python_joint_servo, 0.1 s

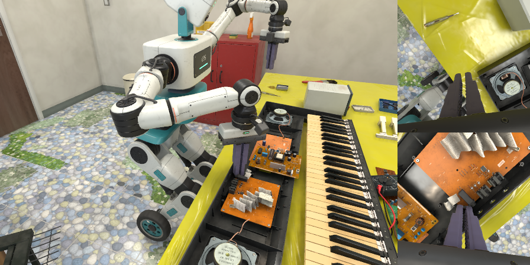R joints 77 74 -69 110 -91 98 91, 406 -375 36, 0 0 -100, -82 -57 0, 6. L joints -26 134 44 105 130 -88 106, 400 270 207, 0 0 -100, 91 -42 0, 8. Torso joints 193. Base. Camera 506 -974 516, -32 81 -50, 93 36 0
right.servo_j([1.336, 1.289, -1.212, 1.928, -1.587, 1.714, 1.589])
right.gripper.move(0.006)
left.servo_j([-0.460, 2.343, 0.770, 1.832, 2.261, -1.538, 1.846])
left.gripper.move(0.008)
torso.move(0.193)
base.move(0.000, 0.000, 0.000)

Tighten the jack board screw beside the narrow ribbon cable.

right.servo_j([1.324, 1.277, -1.198, 1.916, -1.588, 1.715, 1.987])
right.gripper.move(0.000)
left.gripper.move(0.009)
